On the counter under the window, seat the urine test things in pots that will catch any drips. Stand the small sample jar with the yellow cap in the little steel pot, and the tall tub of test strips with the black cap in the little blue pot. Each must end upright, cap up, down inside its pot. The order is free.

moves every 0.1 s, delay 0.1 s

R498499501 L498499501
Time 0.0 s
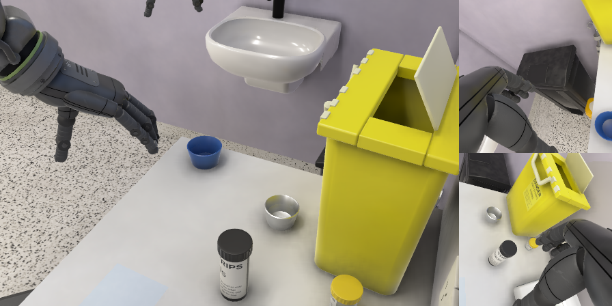C537 R466576359500600500594500534081t513490603i518589604m503590605r489590602l476588586e377543321 L476574468500600500406500466081t513510603i518411604m503410605r489410602l476412586e400520514

hold
Ri501500500r500491501l500498501
Rm501500500r500464495l502480506
Ri502500500m502500500r502446473l505455497
Rr502455456l506448474
Rl504465460
hold
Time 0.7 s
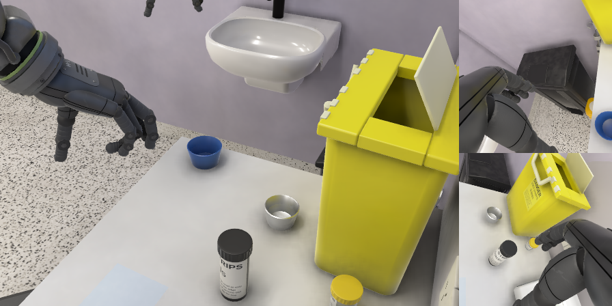C537 R466576359500600500594500534081t513490603i519589604m505590605r491537579l480545584e377543321 L476574468500600500406500466081t513510603i518411604m503410605r489410602l476412586e400520514

Rl500499486
Ri500499500r500501495l500501495
R502502501t500505501i500492501m500495500
R507506501500502500500i500493501
R517513501501503499500t500504501m500495500r500500499
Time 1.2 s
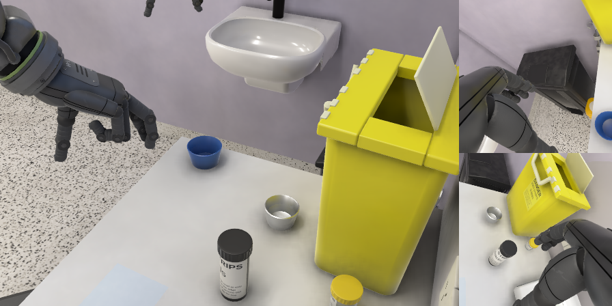C537 R467576359500600500594500534081t513492604i520584605m505587605r491534556l482533550e378543321 L476574468500600500406500466081t513510603i518411604m503410605r489410602l476412586e400520514

R529520502502505499500t500503500m500499500
R540528503502507499500t500507501i500497500m500498500
R550535503502509499500t500503500i500499500m500497500
R555540503503510498500t500505501i500498500
R557543503503511498500t500499500i500502500
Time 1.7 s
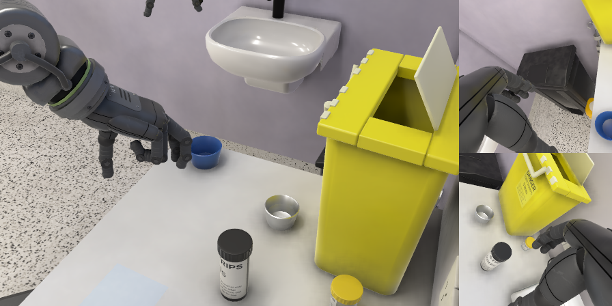C537 R481586360500600503597499526070t513499605i520580605m505583605r491534555l482533550e393548320 L476574468500600500406500466081t513510603i518411604m503410605r489410602l476412586e400520514

R557544503503512498500i500501500
R557545503503512498500
R557545503503512497500
R558545503503513497500
R559545503503513497500
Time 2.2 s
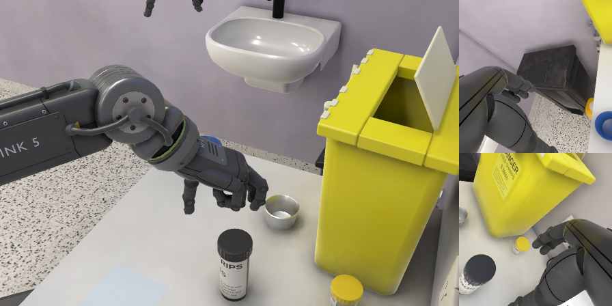C537 R505603361502600507599497511071t513498605i520581605m505582605r491534555l482533550e414569325 L476574468500600500406500466081t513510603i518411604m503410605r489410602l476412586e400520514

R559544504503513497500
R559543504502513497500
R560542505502512497500
R559541505501512497500
R558540505501511497500
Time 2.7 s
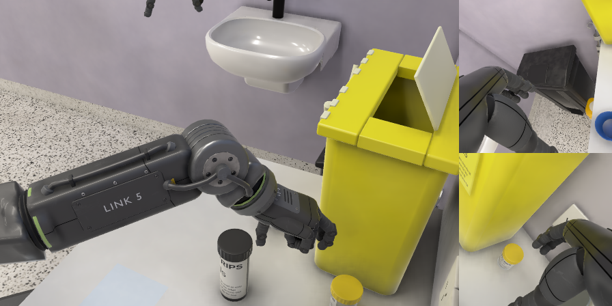C537 R529620361506599512600495494071t513498605i520581605m505582605r491534555l482533550e432589341 L476574468500600500406500466081t513510603i518411604m503410605r489410602l476412586e400520514

R551539505501510497500
R542536504500508497500
R529530504499506497500
R517524503
R507516502
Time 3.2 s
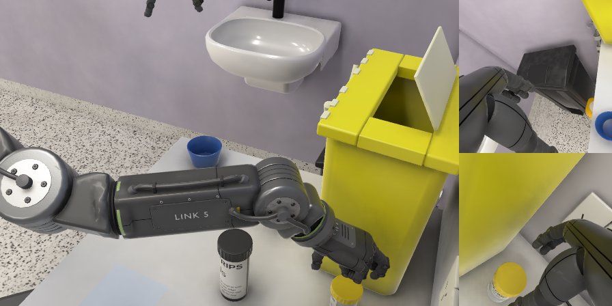C537 R548635363510599513598493483071t513498605i520581605m505582605r491534555l482533550e445592362 L476574468500600500406500466081t513510603i518411604m503410605r489410602l476412586e400520514

R502508501
hold
hold
hold
hold
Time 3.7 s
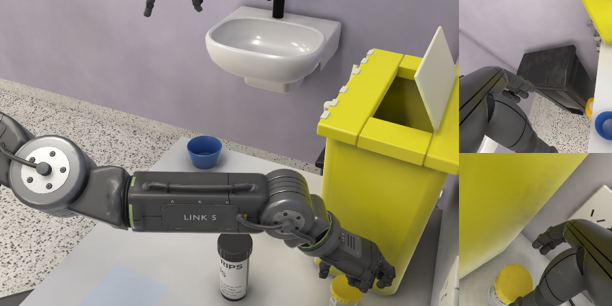C537 R550639363511599512598491482071t513498605i520581605m505582605r491534555l482533550e447592364 L476574468500600500406500466081t513510603i518411604m503410605r489410602l476412586e400520514

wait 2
R497501501
R497505501501500500500
R497511502
R497516502t500501500i500497500m500497500
R497517502t500507500i500492500m500492500
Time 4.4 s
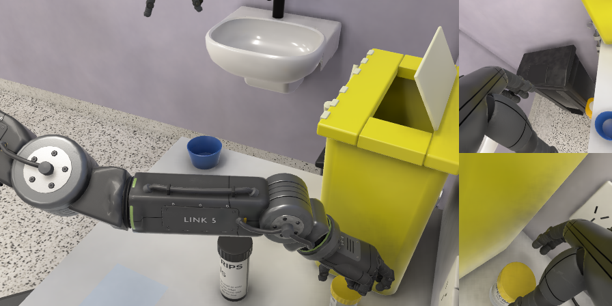C537 R550642363511599513598491482070t513498605i520581605m505581605r491534555l482533550e447592366 L476574468500600500406500466081t513510603i518411604m503410605r489410602l476412586e400520514

R496516501500501500500t500511500i500488500m500488500
R497511501i500488500m500488500
R497508501t500509500i500490500m500489500
Rt500508500i500495500m500495500
Rt500499500i500499500m500500499
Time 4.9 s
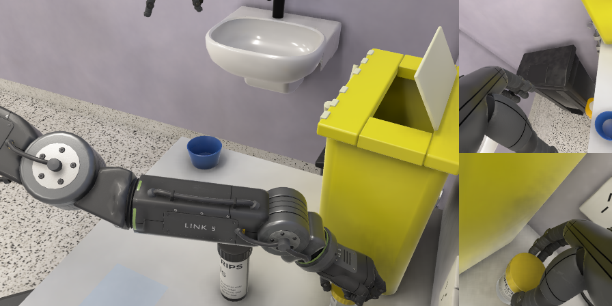C537 R550647363511599513598492481045t513509605i520567605m505566605r491534555l482533550e448593369 L476574468500600500406500466081t513510603i518411604m503410605r489410602l476412586e400520514

Rt500503500i500498500m500499500r500500499
Rt501508499i500495499m500496499r500500497l501500498
Rt501511499m500495499
Ri499495499
Rt501513498i499492499m500494499r500500498l501500498
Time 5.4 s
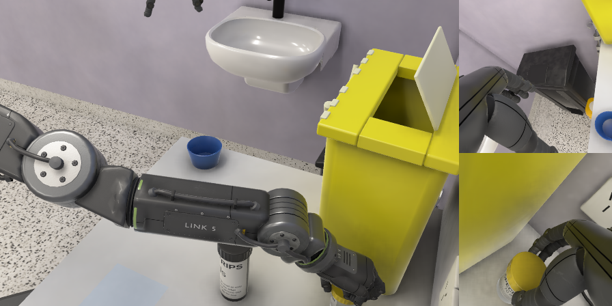C537 R550647363511599513598492481044t513509605i520566605m505565605r491534553l482533548e448593369 L476574468500600500406500466081t513510603i518411604m503410605r489410602l476412586e400520514

Rr500500498
Rr500500498l500500498
Rr500500498l500500498
hold
Rr500500498l500500498
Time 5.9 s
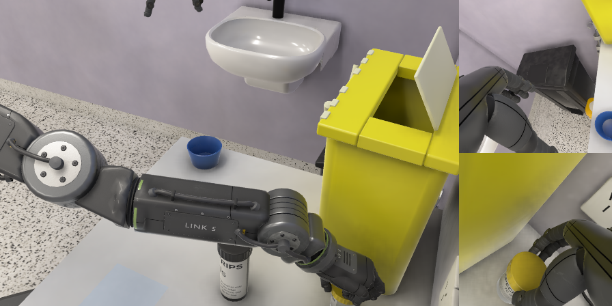C537 R550647363511599513598492481043t513510604i520565605m505565605r492534550l482533546e448593369 L476574468500600500406500466081t513510603i518411604m503410605r489410602l476412586e400520514

hold
hold
R497492501r500501499l500501499
R496485502
R489474505500502500500
R480466510500505500500e479504458
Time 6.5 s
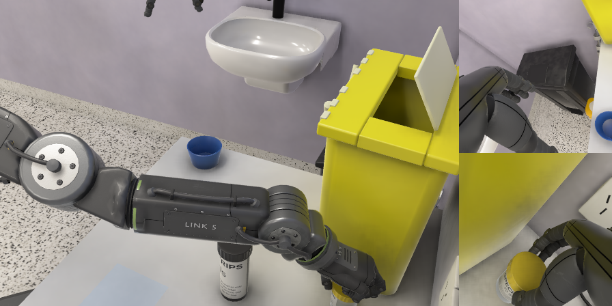C537 R549644363511599512598492480043t513510604i520565605m505565605r492534548l482534544e447594366 L476574468500600500406500466081t513510603i518411604m503410605r489410602l476412586e400520514

R465461517500509500500t500513499r500501499l500501499
R453461524500513500500
R444465531500514500500
R441469537500514500500
R443476544500511501500
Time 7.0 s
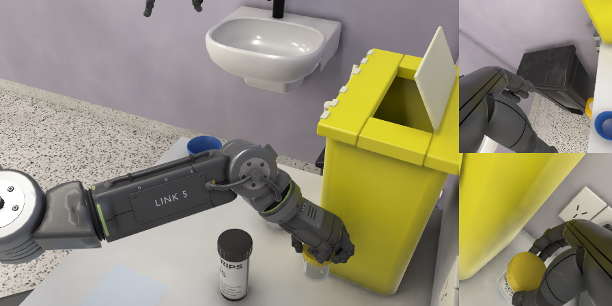C537 R533630372514599510593491465043t512509604i520565605m505565605r492535547l481535543e434594346 L476574468500600500406500466081t513510603i518411604m503410605r489410602l476412586e400520514

R448482550500507501500 L499500501
R463491557500501501500e503502505
R479498564501495501500e513504517
R498505566501489501500e521507530
R511510563500485501500
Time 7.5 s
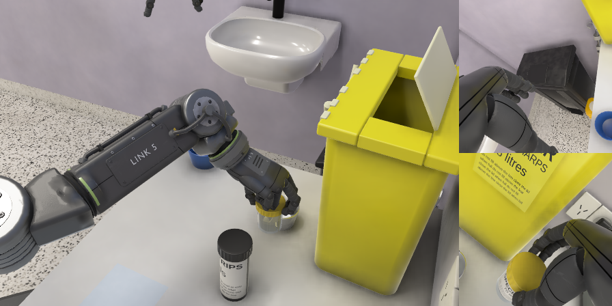C537 R520627394513599510593491464043t512509604i520565605m505565605r492535547l481535543e435595348 L476574468500600500406500466081t513510603i518411604m503410605r489410602l476412586e400520514

R519511554500485500500
R520511545500486500500
R516510532500490500500
R510508521500493499500t502513499r500501499
R505505511
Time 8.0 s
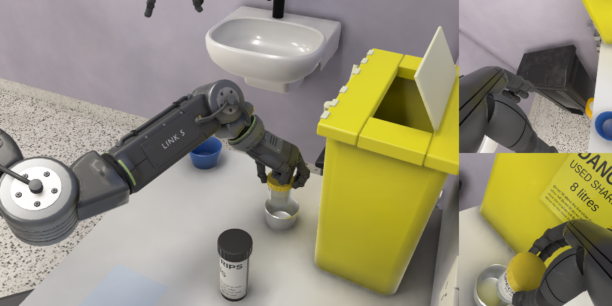C537 R527631411511599511598492479043t512509604i520565605m505565605r492535547l481535543e441598359 L476574468500600500406500466081t513510603i518411604m503410605r489410602l476412586e400520514

hold
hold
hold
hold
hold
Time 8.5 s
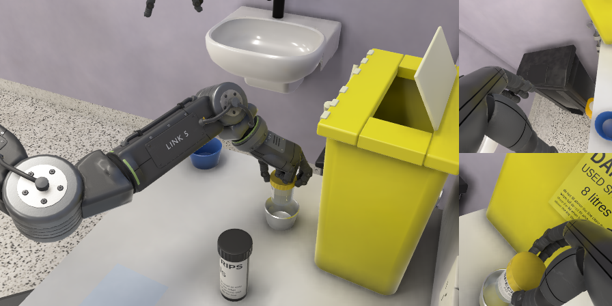C537 R528632412511599512598491482043t513509605i520565605m505564605r492536547l481535543e442598361 L476574468500600500406500466081t513510603i518411604m503410605r489410602l476412586e400520514

hold
R497498501
hold
hold
R498498501
